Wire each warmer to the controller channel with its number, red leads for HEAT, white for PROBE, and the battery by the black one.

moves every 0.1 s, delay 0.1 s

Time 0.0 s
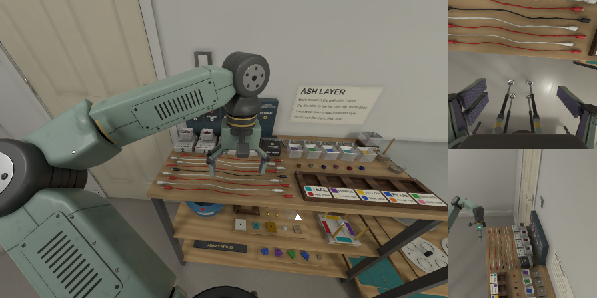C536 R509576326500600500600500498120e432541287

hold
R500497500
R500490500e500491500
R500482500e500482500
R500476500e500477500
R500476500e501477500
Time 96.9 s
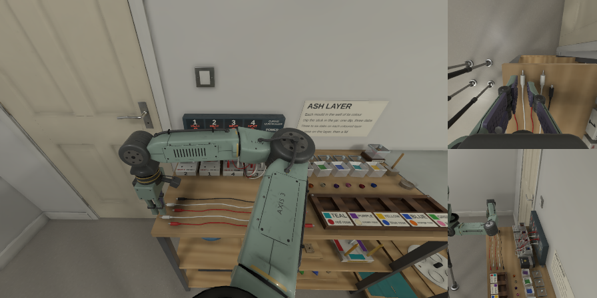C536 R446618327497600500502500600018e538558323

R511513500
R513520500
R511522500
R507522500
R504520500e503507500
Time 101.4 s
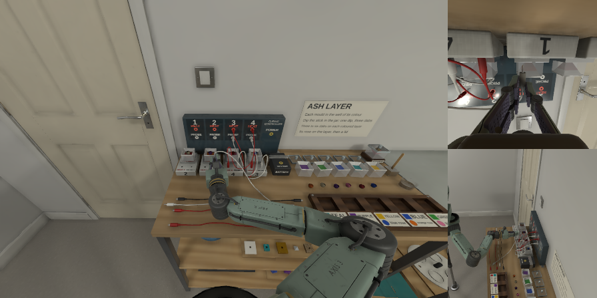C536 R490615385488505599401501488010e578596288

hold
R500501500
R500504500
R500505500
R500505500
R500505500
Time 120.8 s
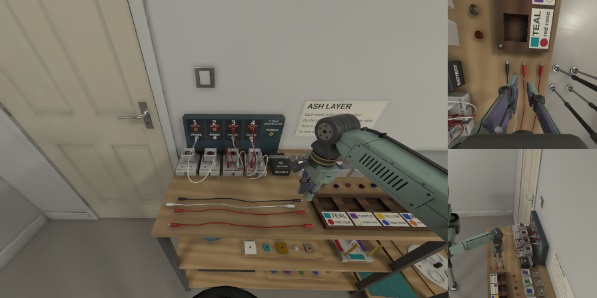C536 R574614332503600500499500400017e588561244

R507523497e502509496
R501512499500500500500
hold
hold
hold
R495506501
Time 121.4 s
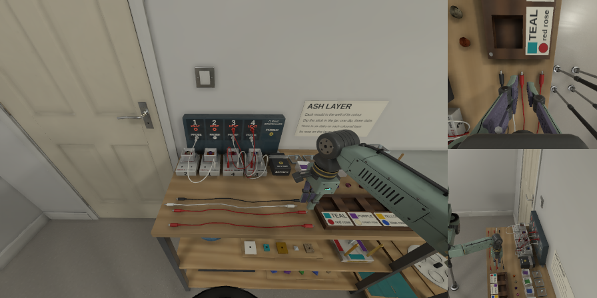C536 R575618332503600500499500400017e589564243

R490512501500499500500
R488519501500498500500
R489523500500497500500
R493523500
R497519500e501507500
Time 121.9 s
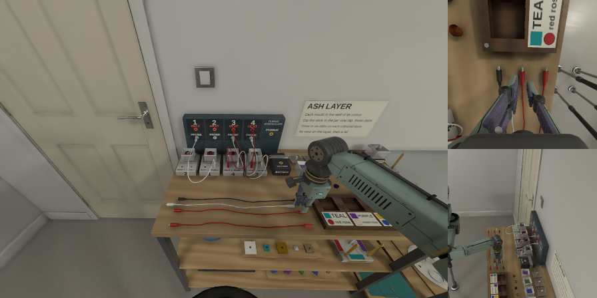C536 R570627332503600500502500400017e590569244

R499513500
R500509499
R500505500
R500502500
R500501500500500500483
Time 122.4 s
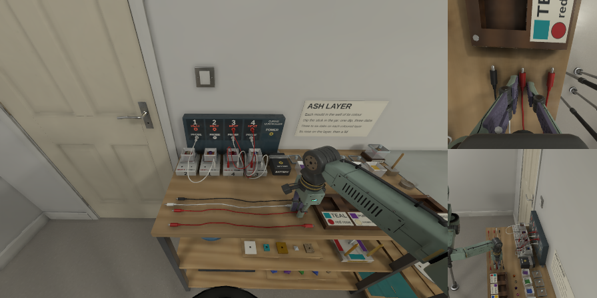C536 R570632332503600500502500400017e590570244

hold
hold
hold
hold
hold
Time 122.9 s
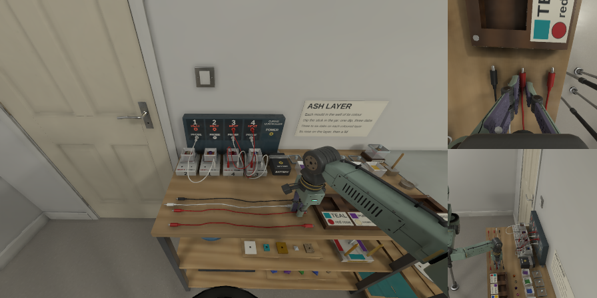C536 R570632332503600500502500400011e590571244

hold
hold
R498486501
R496471503
R489457508500498500500e496476510
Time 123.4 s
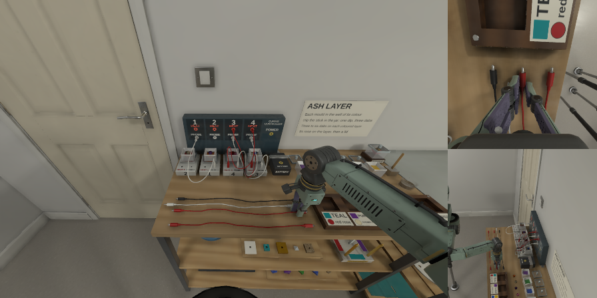C536 R569628332503600500502500400010e589568245

R482451513500495500500
R473452519500489500500
R467458522500485500500
R463464525500482500500e490482537
R461468527500481500500e488483539
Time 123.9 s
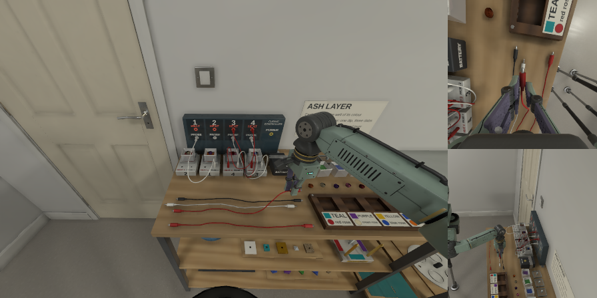C536 R557605341504600501519500402010e586557259

R458472530500479501500e486486542
R458477530500480501500e485490541
R457481530501479500500e481490543
R456483530501479500500
R455485531501479500500
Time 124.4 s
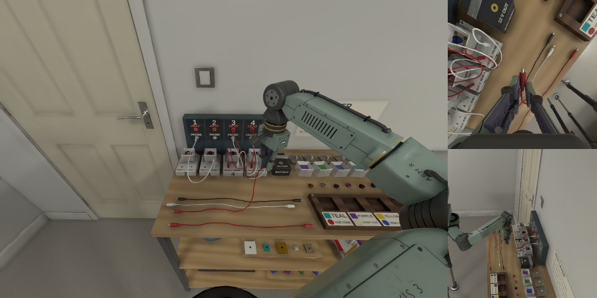C536 R532591358502600502557500418010e577551282

R455486532501479500500
R454489533501479500500e470495541
R454491533501479500500
R454492533502478500500
R455494533502479500500
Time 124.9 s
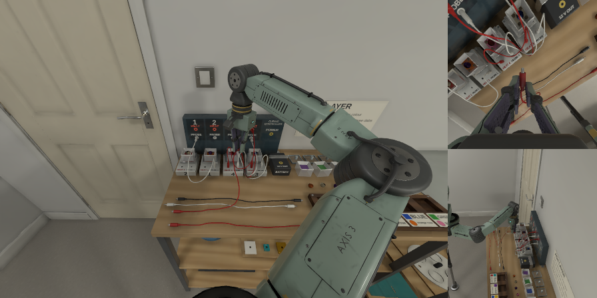C536 R508585375501600503584501446010e560549304

R455496533501480499500e460499533
R454498534501479499500e456499532
R455500534502480499500e456502529
R455502535502480500500e453505527
R455505536502481500500e448506526
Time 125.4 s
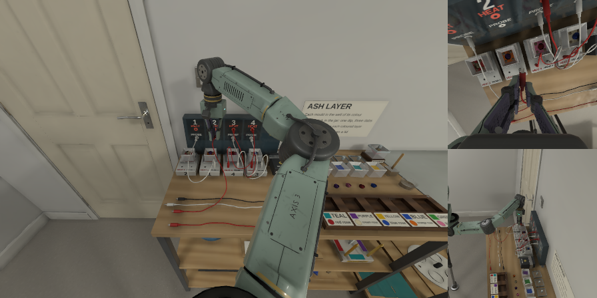C536 R486584391501600505597500477010e536550321

R456509536502482499500e446508522
R462513533502488499500e449509518
R468516530502494500500e453510514
R481517523e469509508
R491515515
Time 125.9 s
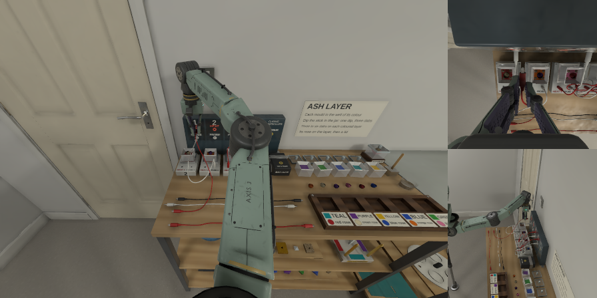C536 R466589408500600506600500499010e510554330

R498510508
hold
hold
hold
hold
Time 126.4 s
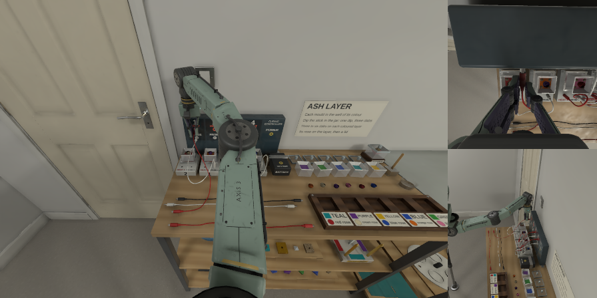C536 R465593411500600507600500499010e508556331

hold
R500500502500499500500
R500500504501498500500
R499501504
R500501504
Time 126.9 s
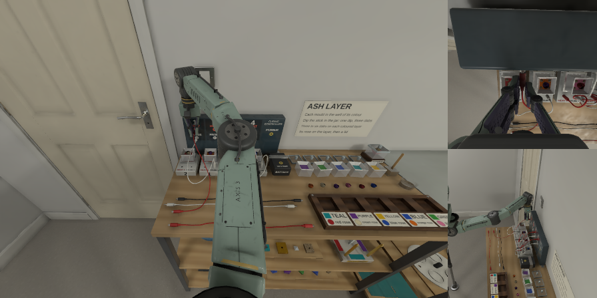C536 R465593412500600508600500501010e507556331

R500500504
R500500504
R500500505
R500500506
R500500507
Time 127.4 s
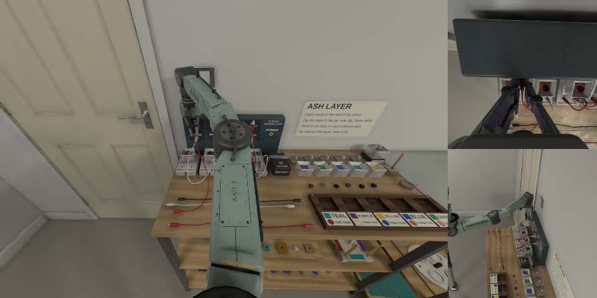C536 R465593414500600507600500501010e503556332

R500500508
R500500509
R500500507
R500500506
hold
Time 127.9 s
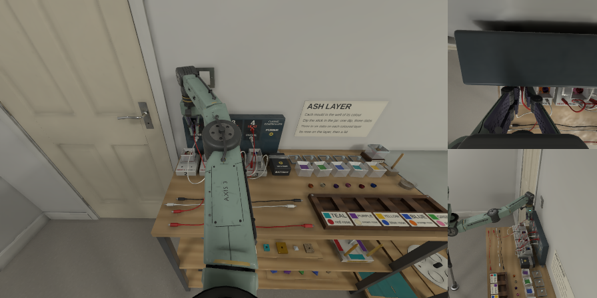C536 R465593416500600506600500501010e498557332

R500500504
R500500501
R500500500
R500500498
hold
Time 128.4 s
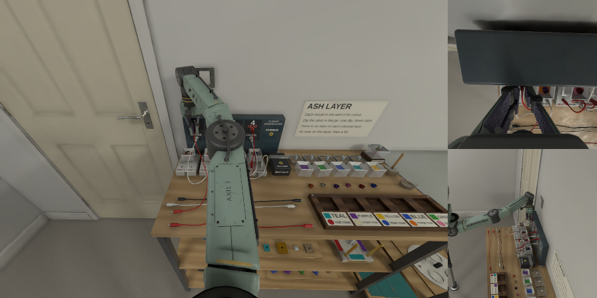C536 R465593415500600508600500501010e502556332

hold
hold
R500500498499500500510
hold
R500500499
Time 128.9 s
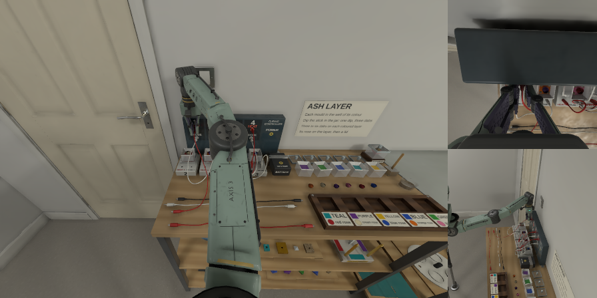C536 R465593415500600508600500501016e502556332

hold
hold
hold
R500487496
R499473489
R499464476500500500497
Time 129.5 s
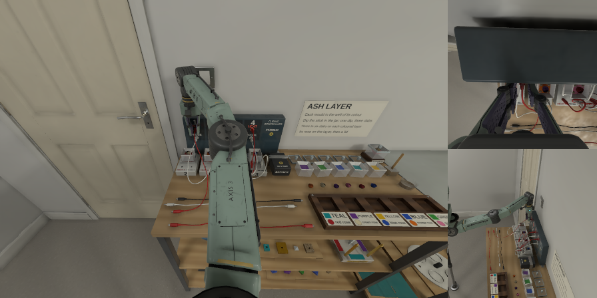C536 R465590414500600507600500501020e503554331

R499464463500499500500e535478489
R499474454500495500500e543480488
R497484449499489500500e543488487
R496493447498481499500e538495489
R496498448497476499500e532499490
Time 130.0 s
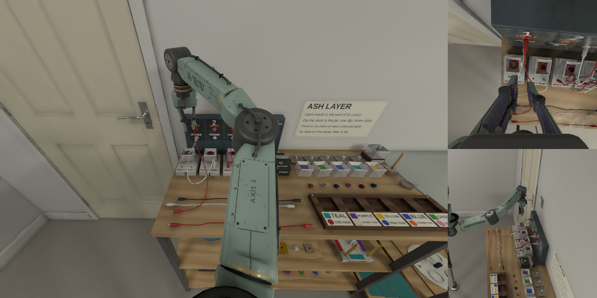C536 R463576390500600508599499516017e523546325

R495503449497473499500e528503492
R495507452498471499500e524506494
R494510455498470499500e521508495
R494512456498470499500e518511497
R494515458498470499500e515513499
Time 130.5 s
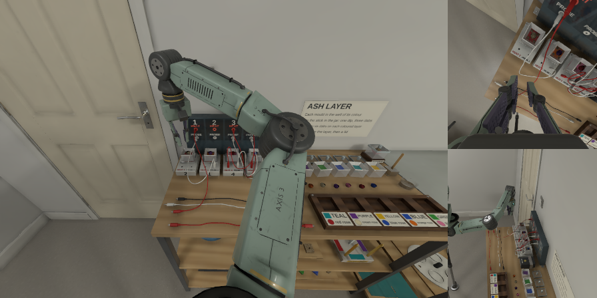C536 R460579365499600506578497562017e536549321

R494518459498469499500e513516500
R494521461498469500500e512509497
R494523463498470500500e512504495
R493527464498470500500e509509499
R493532467498471500500e506520504
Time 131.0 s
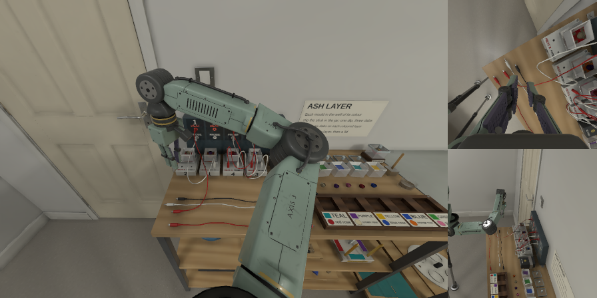C536 R458589347498600504540498592017e542554320

R494538471498471500500e505527506
R495542475499474500500e504529506
R496543481499480501500e503528505
R497540488499487501500e503523503
R498532494499493500500
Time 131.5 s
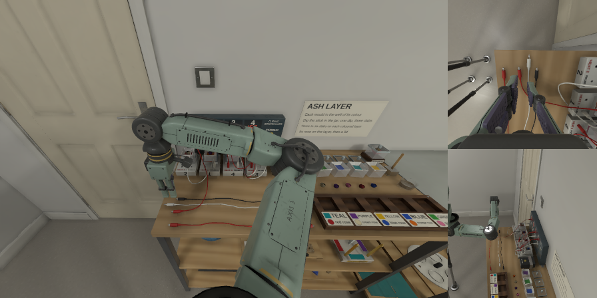C536 R455610334497600501497499600017e545568322

R499523497
R500512499
hold
hold
hold
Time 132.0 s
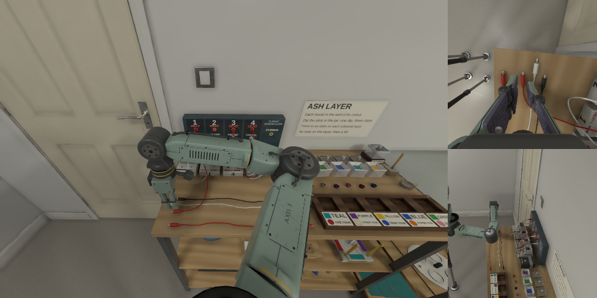C536 R454618333497600500492500600017e545571323

hold
R505506501
R510512502500499500500
R512519502
R511523501500498501500
R507522500
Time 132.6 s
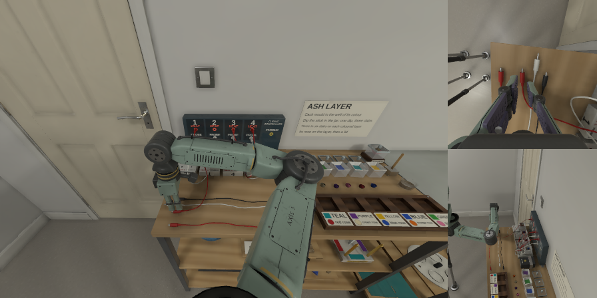C536 R458624333497600500491500600017e550576320

R504519501
R501514501
R500510500
hold
hold
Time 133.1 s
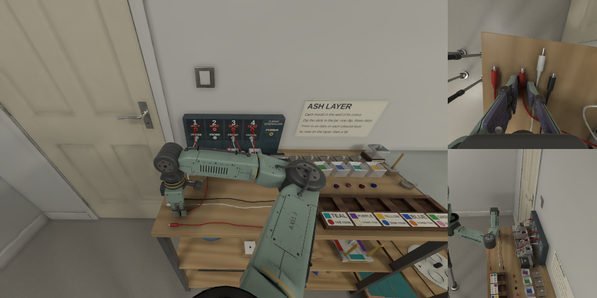C536 R460632333496600500490500600017e551580320

R500501500500500499483
Re500495500
R500501500500500500500
hold
hold
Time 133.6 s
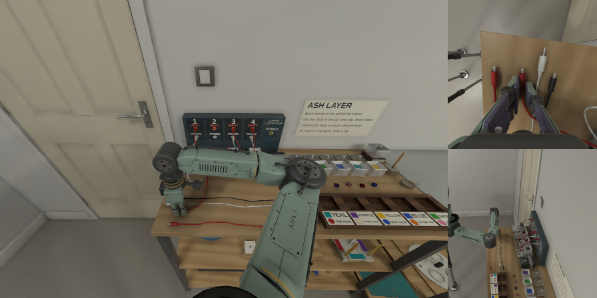C536 R460630333497600500490500600011e551577320

hold
hold
hold
R501487502
R503472506
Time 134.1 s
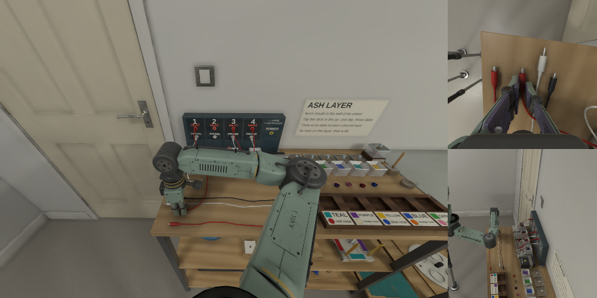C536 R460629333497600500490500600011e551577320

R506460514
R510455524500499500500e501480497
R513460531500491500500e501479496
R514468534501483500500e502475494
R513478532504476500500e502480494
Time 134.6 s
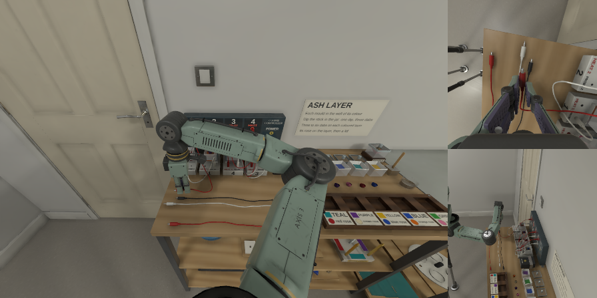C536 R466607348496600500474499597010e551566318

R512484530508472500500e504491495
R511490527514472499500e508500494
R509493525519474498500e513501491
R508496522522475497500
R507497521524476496500
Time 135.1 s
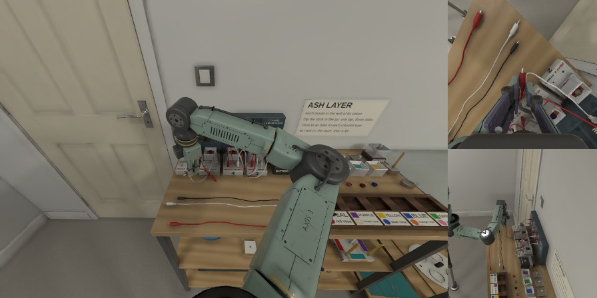C536 R471603360495597523435479573010e556565314

R507499519524479495500
R506499519525480494500e519512486
R506500518526481492500e518513486
R506502518526482490500
R506503518527484489500
